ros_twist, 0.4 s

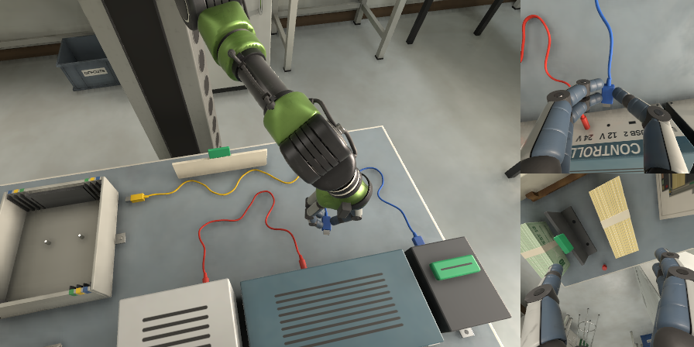R 569 -471 987, 0 0 -100, 100 0 0, 126, tips 0 -75 146, 12 74 147, -12 74 147. L 355 464 898, 0 -4 -100, 5 100 -4, 12, tips 0 16 145, 12 -13 147, -12 -13 146. Base. Camera 605 346 1456, -53 -4 -85, -7 100 0

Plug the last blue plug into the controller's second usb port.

right_twist: {linear: {x: 0.001, y: 0.002, z: 0.000}, angular: {x: 0.00, y: 0.00, z: 0.00}}
right_gripper: {position: 0.126}
right_thumb: {thumb_x: 0.000, thumb_y: 0.000, thumb_z: 0.000}
right_index: {index_x: 0.000, index_y: 0.000, index_z: 0.000}
right_middle: {middle_x: 0.000, middle_y: 0.000, middle_z: 0.000}
left_twist: {linear: {x: 0.085, y: 0.070, z: -0.035}, angular: {x: 0.00, y: -0.01, z: 0.55}}
left_gripper: {position: 0.000}
left_thumb: {thumb_x: 0.000, thumb_y: 0.000, thumb_z: 0.000}
left_index: {index_x: 0.000, index_y: 0.000, index_z: 0.000}
left_middle: {middle_x: 0.000, middle_y: 0.000, middle_z: 0.000}
cmd_vel: {linear: {x: 0.000, y: 0.000}, angular: {z: 0.000}}
